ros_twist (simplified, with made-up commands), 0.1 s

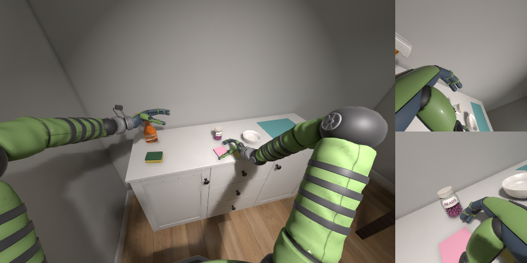R 646 -315 22, 46 64 -61, 83 -55 6, 118, tips 15 -28 141, 23 110 144, 6 110 144. L 676 0 282, -18 -98 -10, -98 17 14, 118, tips 15 27 141, 23 -110 144, 6 -110 144. Camera 58 -20 638, 78 -18 -59, -22 -97 0

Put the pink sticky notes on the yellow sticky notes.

right_twist: {linear: {x: 0.000, y: 0.015, z: -0.010}, angular: {x: 0.00, y: 0.00, z: 0.00}}
right_gripper: {position: 0.118}
right_thumb: {thumb_x: 0.000, thumb_y: 0.000, thumb_z: 0.000}
right_index: {index_x: 0.000, index_y: 0.000, index_z: 0.000}
right_middle: {middle_x: 0.000, middle_y: 0.000, middle_z: 0.000}
left_twist: {linear: {x: 0.000, y: 0.000, z: 0.000}, angular: {x: 0.00, y: 0.00, z: 0.00}}
left_gripper: {position: 0.118}
left_thumb: {thumb_x: 0.000, thumb_y: 0.000, thumb_z: 0.000}
left_index: {index_x: 0.000, index_y: 0.000, index_z: 0.000}
left_middle: {middle_x: 0.000, middle_y: 0.000, middle_z: 0.000}
